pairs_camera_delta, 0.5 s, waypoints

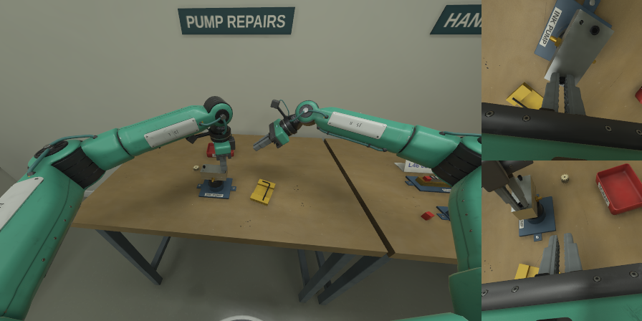R 63 -55 620, -75 47 46, 10 -62 78, 8. L -64 22 592, 1 78 62, -22 -60 77, 8. Camera 1323, 0 -78 -62

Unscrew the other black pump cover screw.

R: position x=+0 y=+0 z=+0 grip=+1 | L: position x=+0 y=-1 z=+0 rotation rx=+0.4 ry=+29.6 rz=+23.4 grip=+15
